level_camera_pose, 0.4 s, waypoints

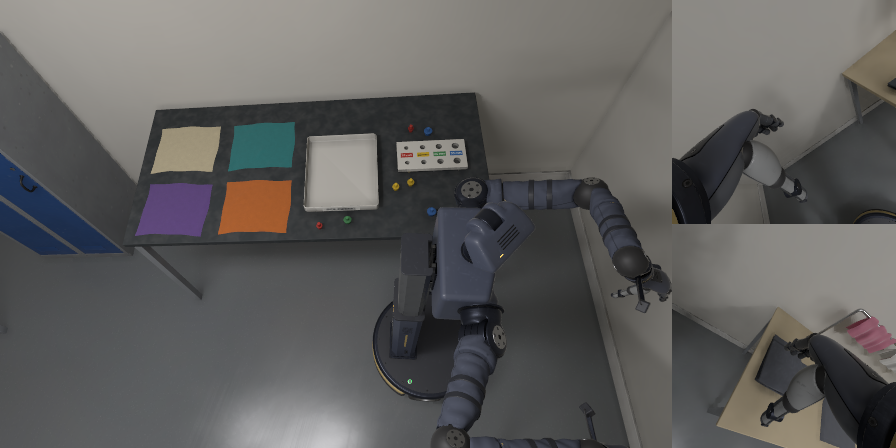R 564 1398 20, 0 100 0, 100 0 -8, 96, tips 15 -12 123, 21 106 124, 4 106 125, -13 107 122, -28 104 102. L 700 1261 398, 0 100 0, -100 0 8, 96, tips 15 12 123, 21 -106 124, 4 -106 125, -13 -107 122, -28 -104 102. Base. Camera 1734, -8 88 46, 100 9 0
R641850255500600500600500492096t500500500i500500500m500500500r500500500l500500500 L675815350500600500400500508096t500500500i500500500m500500500r500500500l500500500 B500500500

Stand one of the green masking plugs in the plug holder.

R642850255500600500600500492096 L676816350500600500400500508096 B500500567
